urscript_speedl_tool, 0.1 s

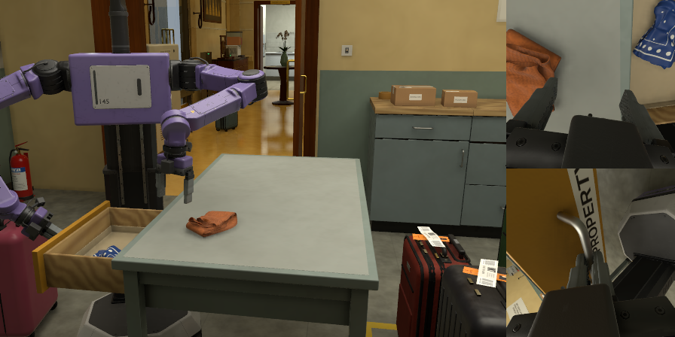R -621 633 1480, 76 63 13, -64 76 11, 10. L -234 447 1372, -6 100 2, -88 -6 46, 86. Base. Camera 682, 0 26 97, 100 0 0

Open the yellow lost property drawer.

speedl(in_tool([0.000, 0.000, 0.000, 0.00, 0.00, 0.00]), a=5) # right
rq_move(255) # right
speedl(in_tool([-0.087, -0.195, -0.012, 0.10, -0.01, 0.13]), a=5) # left
rq_move(8) # left
set_base([0.000, 0.000, 0.00])
